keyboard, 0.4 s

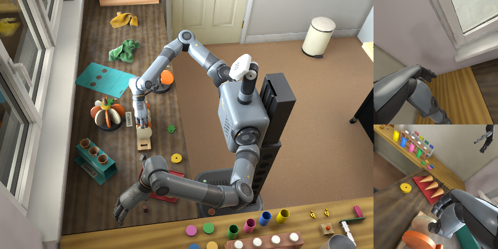R -190 1373 1092, 0 100 -2, 14 -2 -99, 23, tips 17 27 124, 25 66 125, 6 66 125, -13 40 66. L -169 1116 496, 0 100 0, 83 0 56, 96, tips 17 13 122, 29 -106 123, 6 -107 125, -18 -107 121. Base. Camera 1541, 2 78 62, 100 -3 0

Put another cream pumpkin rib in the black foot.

R> f26 s2 i1 x8 thumb 0 4 0 index -1 -7 0 middle 0 -4 0
